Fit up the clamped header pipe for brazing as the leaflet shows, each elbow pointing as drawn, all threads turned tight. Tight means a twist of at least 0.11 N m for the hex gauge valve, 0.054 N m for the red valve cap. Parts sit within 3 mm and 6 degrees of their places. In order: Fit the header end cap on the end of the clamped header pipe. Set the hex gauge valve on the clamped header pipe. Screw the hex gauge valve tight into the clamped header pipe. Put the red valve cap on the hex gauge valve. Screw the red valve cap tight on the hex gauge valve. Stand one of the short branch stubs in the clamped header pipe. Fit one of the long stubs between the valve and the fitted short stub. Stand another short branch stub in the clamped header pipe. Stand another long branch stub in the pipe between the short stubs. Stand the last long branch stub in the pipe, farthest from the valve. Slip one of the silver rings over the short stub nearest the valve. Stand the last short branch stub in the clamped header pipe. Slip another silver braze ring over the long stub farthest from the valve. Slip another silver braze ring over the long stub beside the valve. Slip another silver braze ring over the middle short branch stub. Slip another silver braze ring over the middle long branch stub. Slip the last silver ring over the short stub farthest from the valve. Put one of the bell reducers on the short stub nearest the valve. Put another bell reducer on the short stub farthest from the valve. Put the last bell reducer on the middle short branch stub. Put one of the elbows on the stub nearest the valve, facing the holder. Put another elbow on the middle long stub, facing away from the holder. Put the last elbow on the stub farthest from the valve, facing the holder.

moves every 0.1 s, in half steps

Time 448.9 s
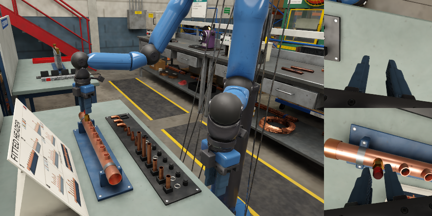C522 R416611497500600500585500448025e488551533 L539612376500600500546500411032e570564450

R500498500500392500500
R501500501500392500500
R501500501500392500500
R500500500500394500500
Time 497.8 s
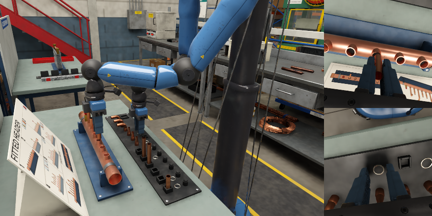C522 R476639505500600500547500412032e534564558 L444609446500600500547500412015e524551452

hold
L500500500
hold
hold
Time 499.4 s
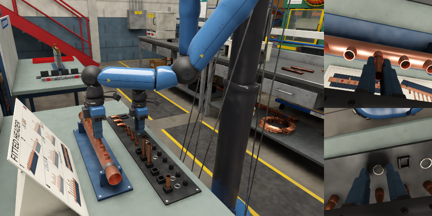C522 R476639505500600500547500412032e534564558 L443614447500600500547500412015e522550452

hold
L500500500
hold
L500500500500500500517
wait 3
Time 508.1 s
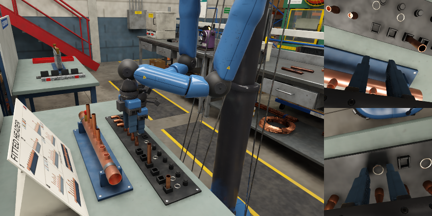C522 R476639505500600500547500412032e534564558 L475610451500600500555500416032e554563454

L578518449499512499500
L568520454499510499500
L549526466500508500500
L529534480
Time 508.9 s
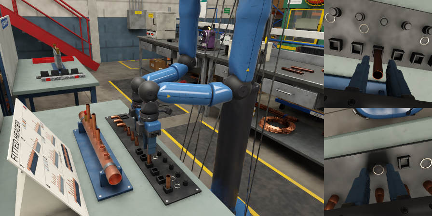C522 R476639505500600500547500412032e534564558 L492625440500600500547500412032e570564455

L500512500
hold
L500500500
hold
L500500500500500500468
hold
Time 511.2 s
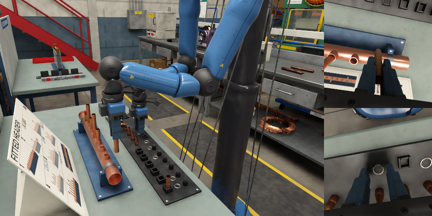C522 R476639505500600500547500412032e534564558 L464603427500600500547500412015e538557446

L459490480
L477502487
L488504495
hold
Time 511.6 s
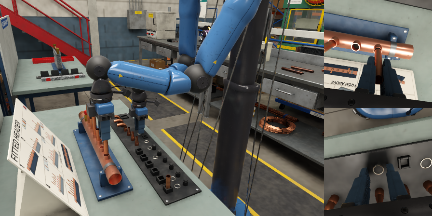C522 R476639505500600500547500412032e534564558 L456601422500600500547500412015e532554444

L501500501
hold
hold
hold
L500502500
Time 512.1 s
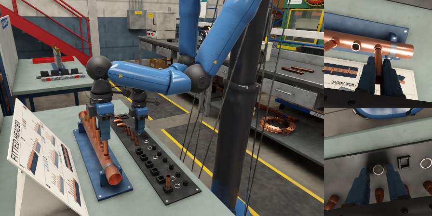C522 R476639505500600500547500412032e534564558 L456601423500600500547500412015e532554444

L500504500
L500508500
L500510500
L500510500500494500500
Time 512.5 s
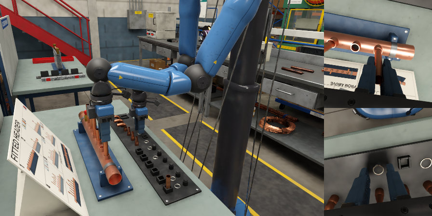C522 R476639505500600500547500412032e534564558 L456603423500600500547500412015e532555444

L500510500500482500500
L500510500500472500500
L500510500500468500500
L500510500500472500500
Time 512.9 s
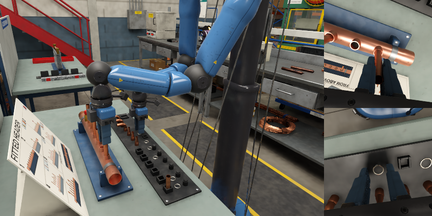C522 R476639505500600500547500412032e534564558 L456606423500600500562500422015e532555444

L500506500500484500500
hold
hold
L500500500500500500517
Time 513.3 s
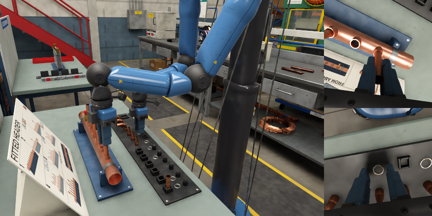C522 R476639505500600500547500412032e534564558 L456607422500600500568500427015e532555444

hold
hold
hold
R500500500 L503500503
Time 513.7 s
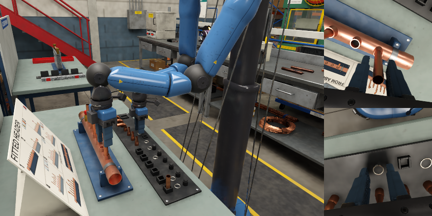C522 R476639505500600500547500412032e534564558 L456607422500600500568500427032e532555444

R500506500 L512502511
R500514500 L524504518
R501514499 L540508525
R501512499 L558512525500504500500
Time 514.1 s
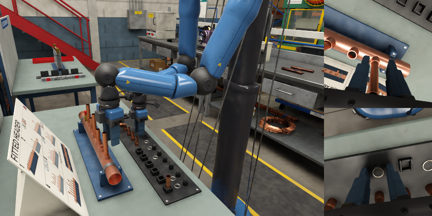C522 R476642505500600500547500412032e534564558 L461608426500600500568500427032e537557446

L577516507500508500500
L590518486500512500500
L592518469500514500500
L588520461500514500500
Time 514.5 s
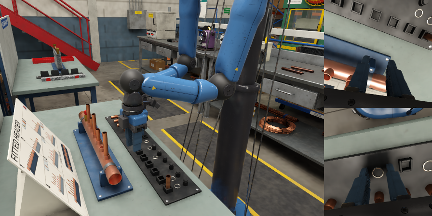C522 R476642505499600500547500412032e534564557 L479611424500600500561500421032e555563449

L587522457500514500500
L584522454500514500500
L581526451500514500500
L577534453499512499500
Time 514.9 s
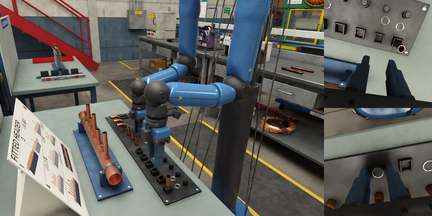C522 R476642505500600500547500412032e534564557 L501618413499600500551501414032e568564453

L563544460499510499500
L548554467499508499500
L526560483499506499500
L508558494
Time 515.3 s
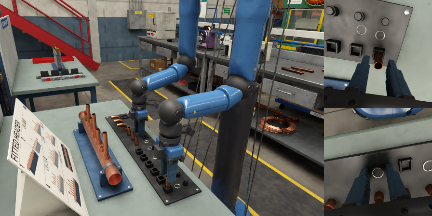C522 R476642505500600500547500412032e534564557 L509630407500600500546500411032e573564456

L501544499500500500500
L500526500
L499512501
hold
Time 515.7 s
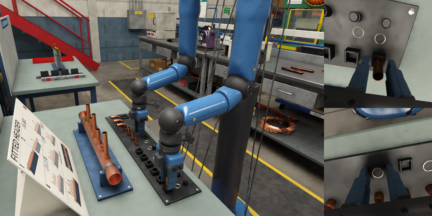C522 R476642505500600500547500412032e534564557 L509635407500600500547500412032e572564455

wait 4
L499498499
hold
hold
hold
R500502500500500500468 L499500501500500500468
hold
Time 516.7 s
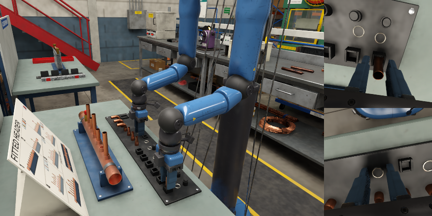C522 R476642505500600500547500412032e534564557 L509635407500600500547500412032e572564455

L500500500
hold
hold
hold
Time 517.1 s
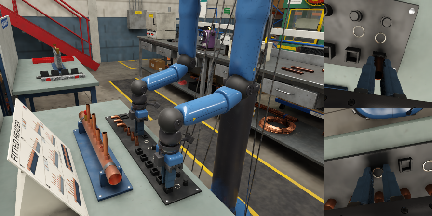C522 R476642505500600500547500412020e534564557 L509635407500600500547500412015e572564455

hold
hold
R500494500 L500490500
R500478500 L500476500
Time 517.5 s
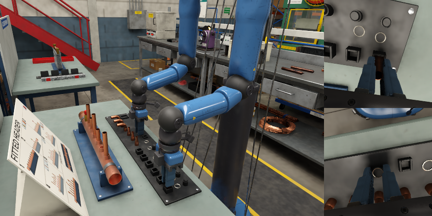C522 R476641505500600500547500412020e534564557 L509633407500600500547500412015e572564455

R491454492 L497454503
R478430480 L492428506
R462420464 L477420520
R449426452 L455428535
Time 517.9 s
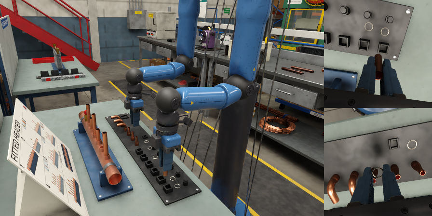C522 R471628500499600500547500412020e530564554 L507620409499600500547500412015e572564455

R436438446 L433444548
R429446442 L421462556
R424452441 L414474557
R421456441 L411482558
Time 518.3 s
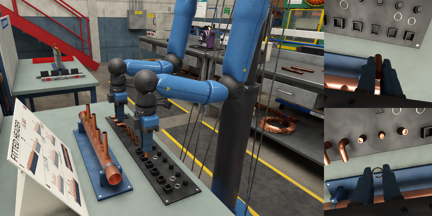C522 R454614486500600500547500412020e516562541 L488610422500600499547500412015e563564451

R420458445 L410488556
R419460447 L407490554
R422464452 L405492547
R431470460 L402492538
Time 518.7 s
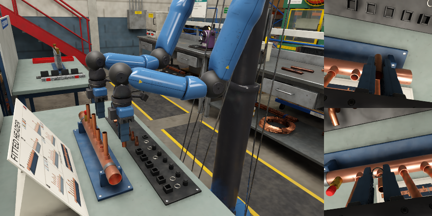C522 R436606475500600500547500412020e499554527 L467608434500600500547500412015e547561449

R447482469 L405494525
R466496481 L415496508
R484502491500500500500 L438502498
L466508494
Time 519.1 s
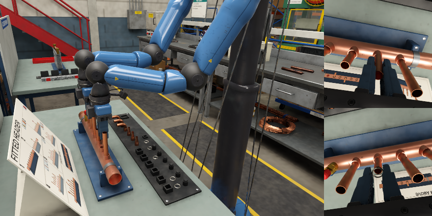C522 R429605471500600500547500412020e491549522 L450608435500600500547500412015e530554448

L484508494
hold
hold
hold
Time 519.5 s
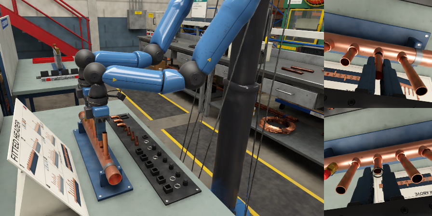C522 R430605471500600500547500412020e491549522 L449609435500600500547500412015e528553448

hold
L501502499
L503508500
L503510500
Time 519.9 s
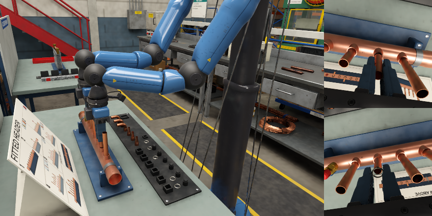C522 R430605471500600500547500412020e491549522 L449610435500600500547500412015e528553448

L501510499
L500510500
L500510500
L500510500
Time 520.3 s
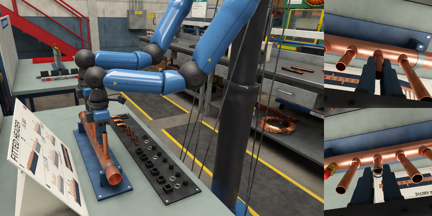C522 R430605471500600500547500412020e491549522 L449613435500600500547500412015e528553448

L500510500
L500510500
hold
hold
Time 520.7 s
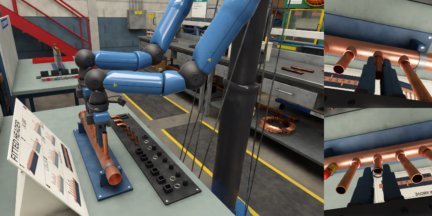C522 R430605471500600500547500412020e491549522 L449614435500600500547500412015e528553448

hold
hold
R500504500
R500510500
R500516500
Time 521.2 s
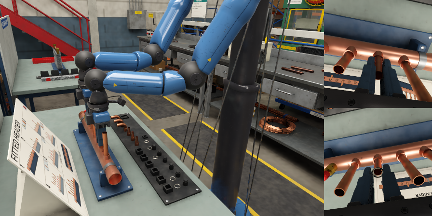C522 R430606471500600500547500412020e491549522 L449614435500600500547500412015e528553448

R500522500
R500534500
R500544500
R500540500
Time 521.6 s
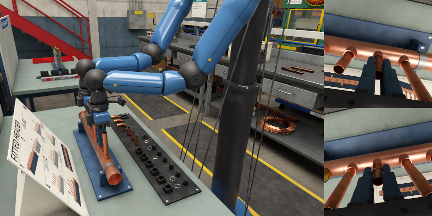C522 R430615471500600500547500412020e491549522 L449614435500600500547500412015e528553448

R500530500
R500516500
hold
hold
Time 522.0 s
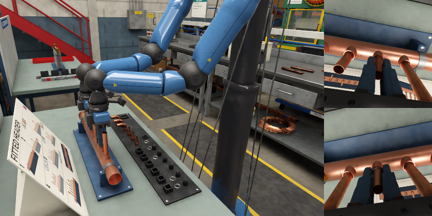C522 R430618471500600500547500412020e491548521 L449614435500600500547500412015e528553448

hold
hold
R501500501500500500512 L500502500500500500513
hold
R500500500
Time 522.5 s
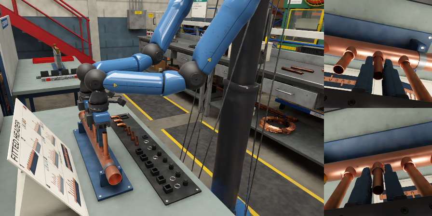C522 R430618471500600500547500412031e491548522 L449615435500600500547500412027e528553448

hold
R500498500 L500498500
R506486502 L506488502
R516478509 L515478508
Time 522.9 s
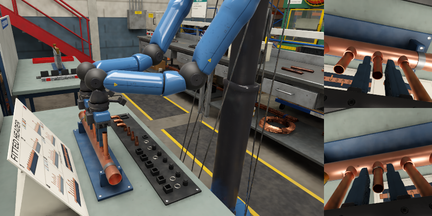C522 R430616472500600500547500412032e491549522 L450613435500600500547500412028e529553448

R538480518 L534482516
R563492529500494500500 L558494522
R581508532500480500500 L579512514500498500500
R592520529500466500500 L591526500500496500500
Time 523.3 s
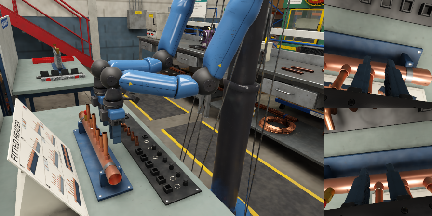C522 R442615477500600500553500415032e502556530 L461613438499600500547500412028e540559450

R596530524500460500500 L594534487501496499500
R595534520500460500500 L591538479501496499500
R593538519501462499500 L586542475499496499500
R592540517501462499500 L585542474499496499500
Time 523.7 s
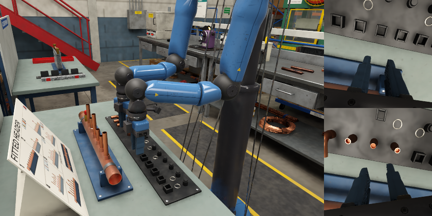C522 R466623482500600501578501438032e518562540 L484622433500600500550500414028e559563452

R590544516499462499500 L586542472500496500500
R585548516499464499500 L588542471500496500500
R569552513500472500500 L586540469499496499500
R551550508500480500500 L582540468499496499500
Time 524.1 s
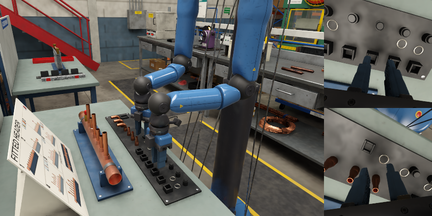C522 R482633485500600500590500457032e527564550 L501630428500600500553500415028e575564456

R529540504499488499500 L568538472
R510526501 L552536477500498500500
R503514500 L535528485
L517520493
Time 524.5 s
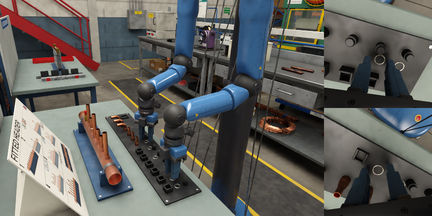C522 R486639485500600500593500462032e528564551 L513639422500600500554500416028e582564460

L507510498
hold
hold
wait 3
R499500499
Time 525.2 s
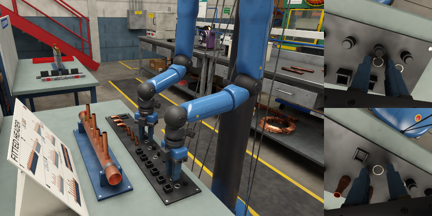C522 R486639485500600500592500462032e528564551 L514639422500600500554500416028e582564461

hold
hold
hold
R501506501 L500506500500498500500
R501512501500498500500 L500514500
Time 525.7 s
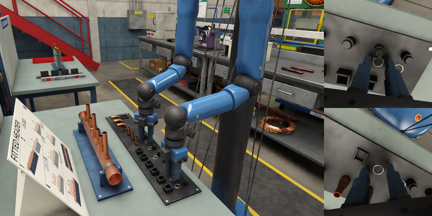C522 R486640485500600500592500462032e528564551 L514639422500600500554500416028e582564460

R501512501 L500514500
R500510500 L501512501
R500506500
R500502500
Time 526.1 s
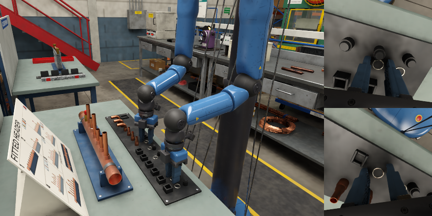C522 R486642485500600500593500463032e528564551 L514642422500600500555500416028e581564460

hold
hold
R500502500500500500468 L501504501500500500472
hold
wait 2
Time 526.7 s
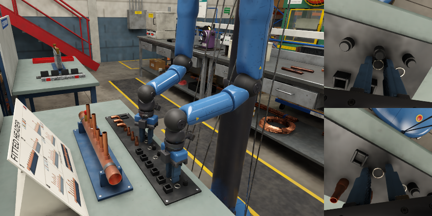C522 R486642485500600500593500463028e528564551 L514642422500600500555500416023e581564460

hold
L501504499
R499494501 L500496500
R496478502501502499500 L496480499
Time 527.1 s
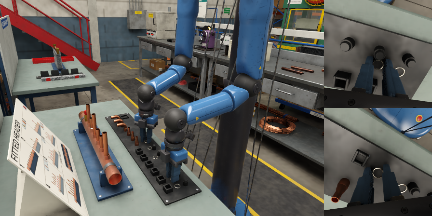C522 R486642486500600500593500463020e528564551 L514642422500600500555500416020e581564460

R480456504500508500500 L482456500
R460438512500514500500 L462436501500502500500
R442428518500518500500 L445424502500504500500
R426428517500522500500 L432424501
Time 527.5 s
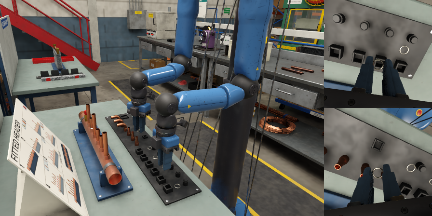C522 R476627488500600499588499452020e527564550 L504627422500600500553500415020e578564458

R417434515503526500500 L425428500501504499500
R416440511503528500500 L421432499
R415440508501526501500 L421434499500504500500
R414440504500526500500 L419434500500504500500
